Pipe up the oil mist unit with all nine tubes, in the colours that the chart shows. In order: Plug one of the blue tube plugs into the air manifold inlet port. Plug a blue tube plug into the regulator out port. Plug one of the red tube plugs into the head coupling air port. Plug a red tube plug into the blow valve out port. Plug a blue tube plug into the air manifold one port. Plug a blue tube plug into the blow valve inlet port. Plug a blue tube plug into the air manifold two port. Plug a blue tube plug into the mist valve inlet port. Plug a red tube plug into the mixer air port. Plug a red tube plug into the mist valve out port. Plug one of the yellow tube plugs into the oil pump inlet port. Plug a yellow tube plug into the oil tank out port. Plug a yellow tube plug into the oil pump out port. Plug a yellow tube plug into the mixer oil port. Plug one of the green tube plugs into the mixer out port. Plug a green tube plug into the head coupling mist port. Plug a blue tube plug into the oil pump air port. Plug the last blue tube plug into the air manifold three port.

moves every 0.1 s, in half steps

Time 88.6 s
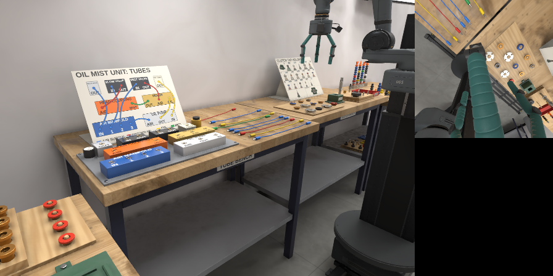C520 R636528602500600501437500577128e675432564

hold
B502500498
B507500491
B515500482
B523500473
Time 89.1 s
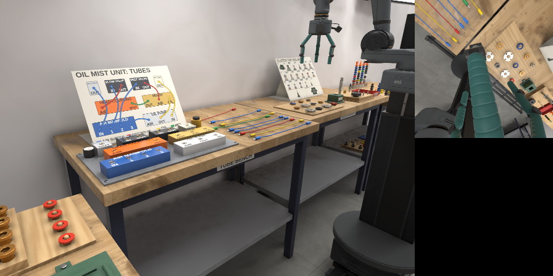C520 R635528602500600500440500580128e674432563

B530501465
B537502457
B544503451
B550505444
B556508438
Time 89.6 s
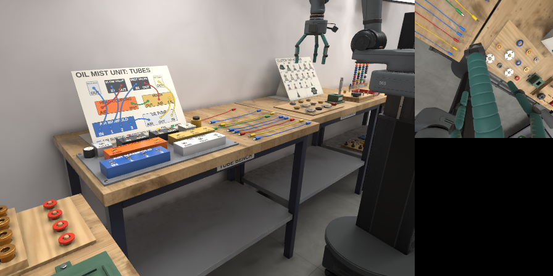C520 R630528602500600500455500589128e662432557

B561512433
B564516429
B566519426
B567523424
B565528424
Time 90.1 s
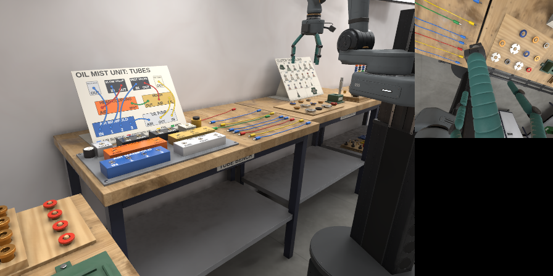C520 R625528597500600500478500597128e644432546

B563532424
B560534426
B556536429
B551537432
B545536436
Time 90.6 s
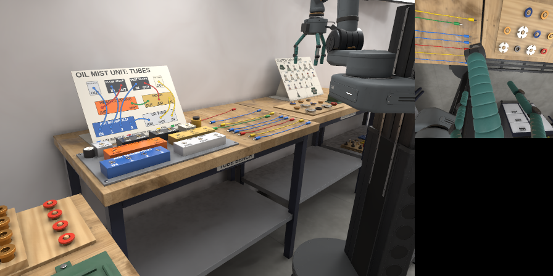C520 R624528585500600500505500600128e628432530

B538535442
B532532448
B527528455
B521524463
B515520471
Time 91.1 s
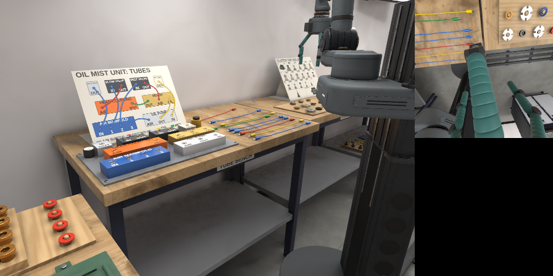C520 R625528572500600500525500597128e619432518

B510514479
B505506488
hold
hold
hold
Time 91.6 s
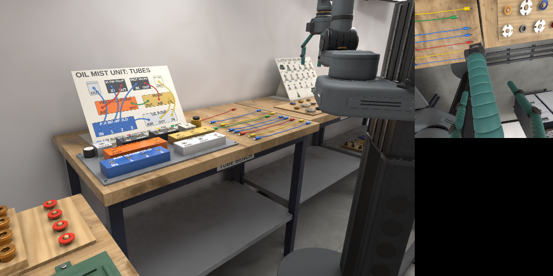C520 R627528570500600500528500596128e618432516

hold
hold
hold
hold
hold
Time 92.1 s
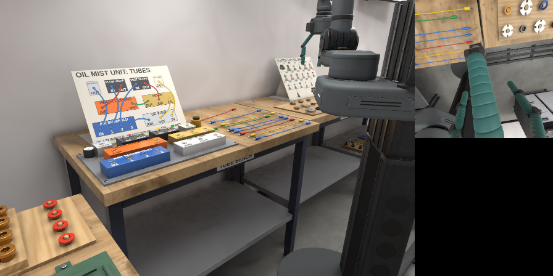C520 R626528570501600500528500596128e618432516

hold
hold
R500502500
R500512500e500512500
R500528500e500530500
R500544500e500542500
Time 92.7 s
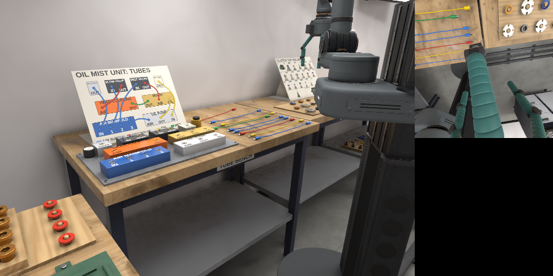C520 R626531570501600500528500596128e618435516

R500552500e500544503
R500552500e501542504
R500544500e500540500
R500538500e499540498
R500538500e499540498
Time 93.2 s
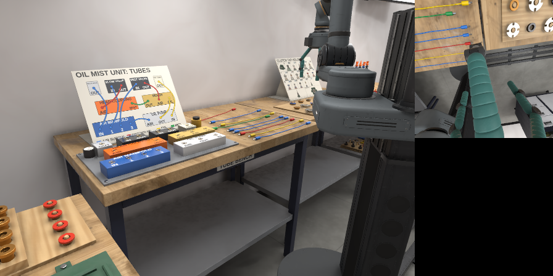C520 R626543570501600500528500596128e618447516

R500538500e502540499
R500534500e500540497
R500520500e501532494
R500506500e499516496
hold
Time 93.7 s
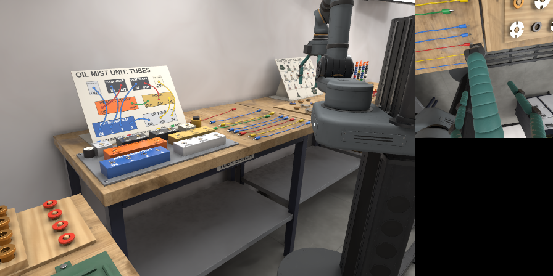C520 R626550570501600500527500596128e618455515

hold
hold
hold
R487504500495510496460
R472510499491518494460
R457514499487526492460
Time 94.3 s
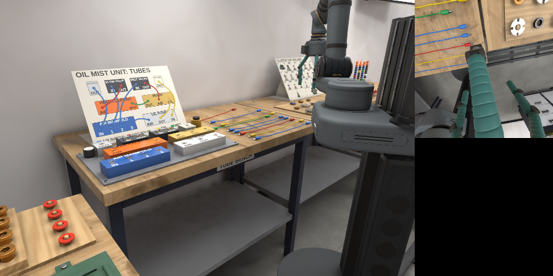C520 R624551570502600497534502594121e616456518

R452514499484530492460
R450514500483532490460
R450516500483532490460
R448516501483532490460
R450516500484532492460
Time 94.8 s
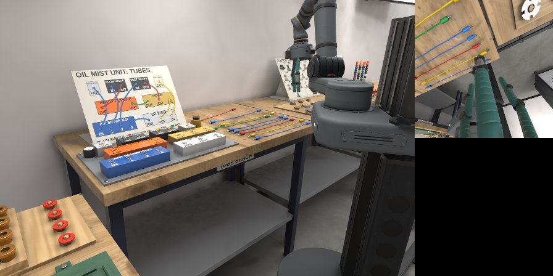C520 R610555570508598480561512578077e607459531

R450516500484532492460
R450516500484532492460
R447514499484530492500
R447514499482532493500
R450516500484532492500
